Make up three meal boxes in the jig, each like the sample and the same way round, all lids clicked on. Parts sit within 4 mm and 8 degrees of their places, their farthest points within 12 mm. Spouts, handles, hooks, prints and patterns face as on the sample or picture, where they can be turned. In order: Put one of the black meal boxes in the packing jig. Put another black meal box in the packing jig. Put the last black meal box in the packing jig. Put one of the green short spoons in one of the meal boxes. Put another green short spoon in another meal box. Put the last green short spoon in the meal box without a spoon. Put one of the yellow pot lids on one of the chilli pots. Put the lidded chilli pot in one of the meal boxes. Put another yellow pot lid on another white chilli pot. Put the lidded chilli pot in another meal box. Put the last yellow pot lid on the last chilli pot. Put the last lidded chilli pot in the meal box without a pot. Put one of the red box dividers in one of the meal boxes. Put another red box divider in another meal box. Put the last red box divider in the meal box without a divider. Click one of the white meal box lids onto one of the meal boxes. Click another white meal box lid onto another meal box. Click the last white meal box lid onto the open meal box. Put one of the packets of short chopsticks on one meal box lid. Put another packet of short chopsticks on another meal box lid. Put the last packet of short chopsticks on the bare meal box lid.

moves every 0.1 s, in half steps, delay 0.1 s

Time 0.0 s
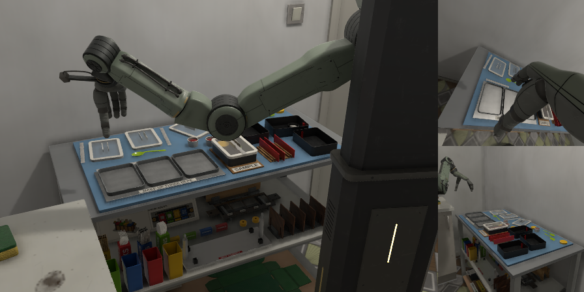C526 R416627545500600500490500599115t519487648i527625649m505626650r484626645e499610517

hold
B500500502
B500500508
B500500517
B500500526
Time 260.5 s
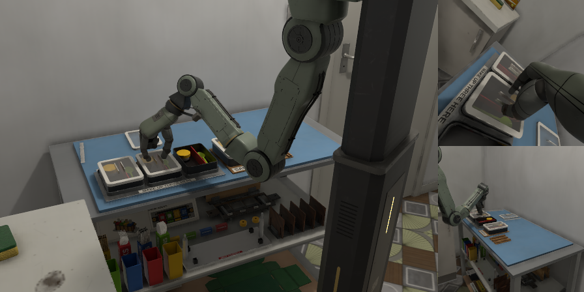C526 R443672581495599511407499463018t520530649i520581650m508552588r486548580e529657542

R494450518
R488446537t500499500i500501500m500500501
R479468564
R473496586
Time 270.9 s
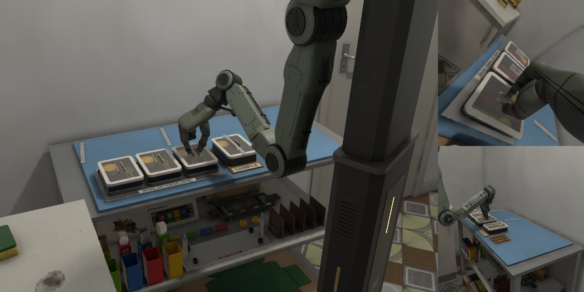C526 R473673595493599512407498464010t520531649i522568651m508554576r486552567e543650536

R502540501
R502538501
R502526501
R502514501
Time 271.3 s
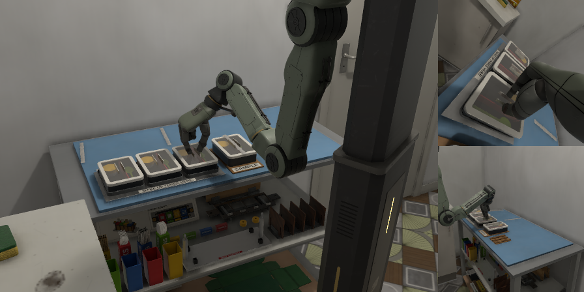C526 R473673595494599512407498465010t519532649i522568651m508554576r486552567e543650536

R500502500
R500490500
R500488500
hold
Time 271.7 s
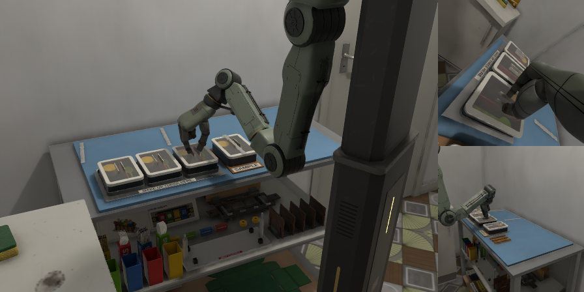C526 R473672595495599511407499465010t519532649i522568651m508554576r486552567e542651537

hold
hold
R500504500
R500508500t501511497i502489496
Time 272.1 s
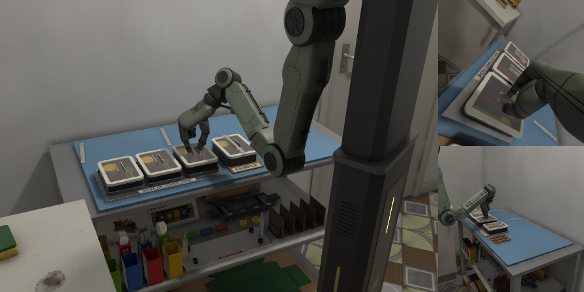C526 R473671595495599511407499464010t519532649i522568651m508554576r486552567e542650537

R501506498t500504499i500496499
Rt500499500i500501500
hold
Rt500499500i500501500
Rt500499500
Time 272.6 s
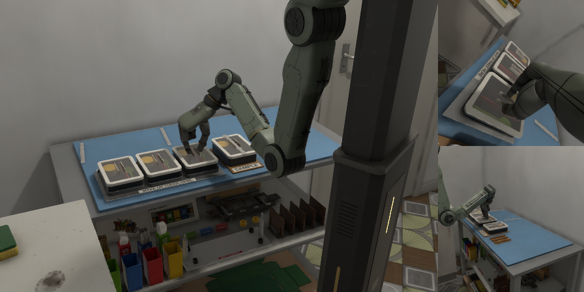C526 R473673594495599511407499464012t519530649i521570651m508554576r486552567e543650537

Rt500497500i499503500
Rt500495500i499508499m500500502r500499503
Ri499511499m500497505r500499506
Rt500499499i499508499m500499508r500499506
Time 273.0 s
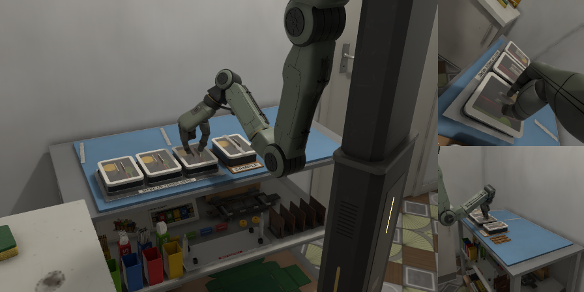C526 R473672594495599511407499464016t519528649i521573651m508554576r486552568e543650537

Rt500502500m500500505r500499507
Rt501503500m500500503r500499506
Rt501503500m500500503r500498505
Rt500503500
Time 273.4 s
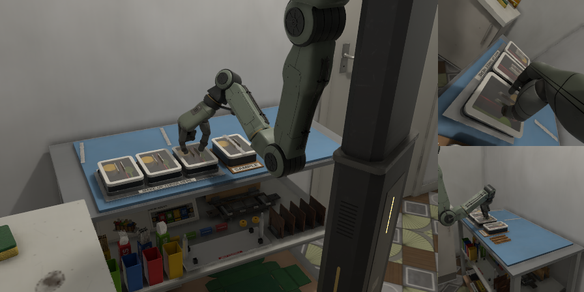C526 R473672594495599511407499464020t519527649i520581650m508552583r486550577e543650537

Rt500503500m500500503
Rm500500503r500500501
hold
Rt500501500m500501502
R500498500m500501502
R500486500
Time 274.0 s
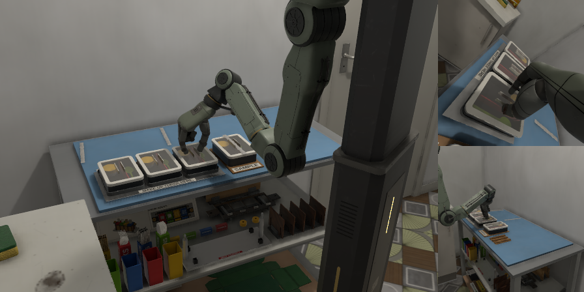C526 R473672595495599511407499464017t520531649i520581650m508552588r486549580e543650537

R500470500
R500454500
R499446502
R500452500
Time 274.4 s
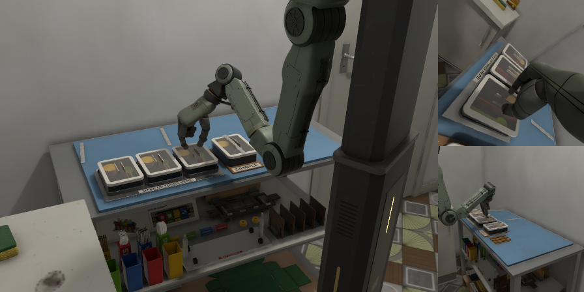C526 R473666594495599511407499464016t520531649i520581650m508552589r486549580e541650539

R500466500
R500484500
hold
hold
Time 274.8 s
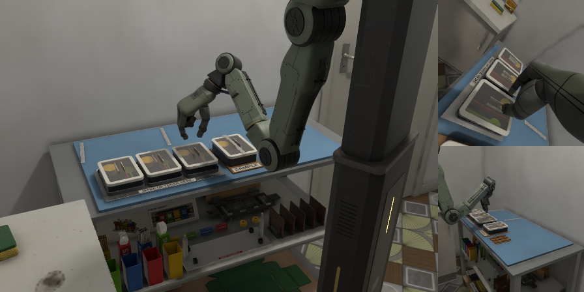C526 R473659595495599511407499464016t520531649i520581650m508552589r486549580e539649542

R500500500
Rt499496501i499506502
Rt500482502i499521502
Rt500468501i499533500
Rt500464499i500532498
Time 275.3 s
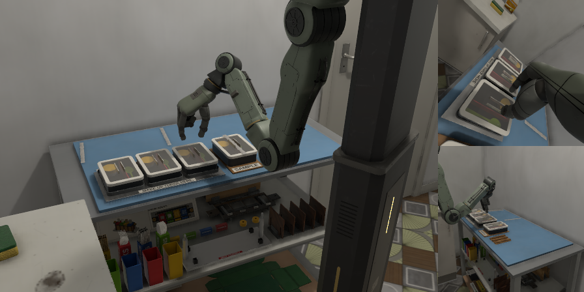C526 R473659595495599511407499464033t519521651i519595652m508552589r486549580e539649543

Rt501474497i501523496
Rt500485497i501512497
hold
hold
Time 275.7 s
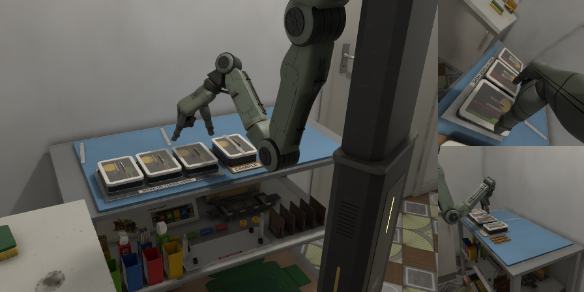C526 R473659595495599511407499464079t520489648i520620650m508552589r486549580e539649543

hold
R491504516t500501500i499499500
R481512537498502499500t500505501i499496500
R469520558497502498500t500508501i500493500
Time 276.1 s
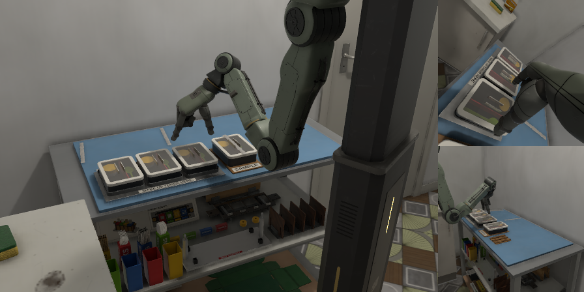C526 R472659597495599511406499465078t519488648i519618650m508552589r486549580e539649544

R460526574494502499500t500510501i500493499
R454528584494502499500t500511500
R452530587497502498500t500511500i500495499
R454530587497504498500t500511500i500493500
